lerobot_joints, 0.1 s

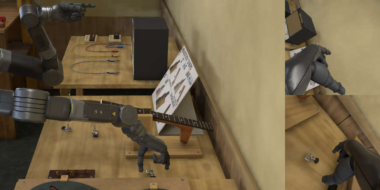R joints 101 31 -119 59 82 -40 34, 699 -275 62, 1 -11 -99, 100 6 0, 50, tips 15 2 125, 15 90 125, 6 44 74, -10 40 66, -22 39 59. L joints 69 14 -17 135 -6 -107 120, 486 193 511, 88 -44 14, -46 -88 12, 72, tips 15 12 123, 15 -106 124, 6 -44 74, -10 -40 66, -21 -39 60. Torso joints 251. Base. Camera 493 -1531 865, 12 91 -39, 99 -12 2
{"right_j1.pos": 101.0, "right_j2.pos": 30.6, "right_j3.pos": -119.5, "right_j4.pos": 59.5, "right_j5.pos": 81.9, "right_j6.pos": -40.3, "right_j7.pos": 34.3, "right_grip.pos": 53, "right_thumb_x.pos": 15.3, "right_thumb_y.pos": 1.7, "right_thumb_z.pos": 124.5, "right_index_x.pos": 15.4, "right_index_y.pos": 90.5, "right_index_z.pos": 125.2, "right_middle_x.pos": 6.0, "right_middle_y.pos": 43.6, "right_middle_z.pos": 74.2, "right_ring_x.pos": -9.8, "right_ring_y.pos": 39.9, "right_ring_z.pos": 66.1, "right_little_x.pos": -21.7, "right_little_y.pos": 39.2, "right_little_z.pos": 59.4, "left_j1.pos": 68.8, "left_j2.pos": 14.2, "left_j3.pos": -16.7, "left_j4.pos": 134.8, "left_j5.pos": -5.5, "left_j6.pos": -107.3, "left_j7.pos": 119.9, "left_grip.pos": 75, "left_thumb_x.pos": 15.1, "left_thumb_y.pos": 12.3, "left_thumb_z.pos": 123.0, "left_index_x.pos": 15.3, "left_index_y.pos": -105.5, "left_index_z.pos": 123.8, "left_middle_x.pos": 6.3, "left_middle_y.pos": -43.6, "left_middle_z.pos": 74.2, "left_ring_x.pos": -10.0, "left_ring_y.pos": -40.2, "left_ring_z.pos": 66.4, "left_little_x.pos": -21.0, "left_little_y.pos": -39.2, "left_little_z.pos": 59.6, "t1.pos": 251.1, "forward.pos": 0.0, "left.pos": 0.0, "turn_left.pos": 0.0}

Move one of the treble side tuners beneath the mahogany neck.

{"right_j1.pos": 99.7, "right_j2.pos": 31.9, "right_j3.pos": -116.9, "right_j4.pos": 59.2, "right_j5.pos": 85.2, "right_j6.pos": -39.1, "right_j7.pos": 32.7, "right_grip.pos": 36, "right_thumb_x.pos": 15.3, "right_thumb_y.pos": 13.5, "right_thumb_z.pos": 124.6, "right_index_x.pos": 15.4, "right_index_y.pos": 78.2, "right_index_z.pos": 125.3, "right_middle_x.pos": 6.0, "right_middle_y.pos": 43.6, "right_middle_z.pos": 74.1, "right_ring_x.pos": -9.8, "right_ring_y.pos": 40.1, "right_ring_z.pos": 66.5, "right_little_x.pos": -21.5, "right_little_y.pos": 39.2, "right_little_z.pos": 59.3, "left_j1.pos": 68.8, "left_j2.pos": 14.2, "left_j3.pos": -16.7, "left_j4.pos": 134.8, "left_j5.pos": -5.5, "left_j6.pos": -107.3, "left_j7.pos": 119.9, "left_grip.pos": 75, "left_thumb_x.pos": 15.0, "left_thumb_y.pos": 11.9, "left_thumb_z.pos": 123.1, "left_index_x.pos": 15.6, "left_index_y.pos": -105.6, "left_index_z.pos": 124.2, "left_middle_x.pos": 6.3, "left_middle_y.pos": -43.6, "left_middle_z.pos": 74.1, "left_ring_x.pos": -10.1, "left_ring_y.pos": -40.3, "left_ring_z.pos": 66.6, "left_little_x.pos": -21.6, "left_little_y.pos": -39.2, "left_little_z.pos": 59.4, "t1.pos": 251.0, "forward.pos": 0.0, "left.pos": 0.0, "turn_left.pos": 0.0}
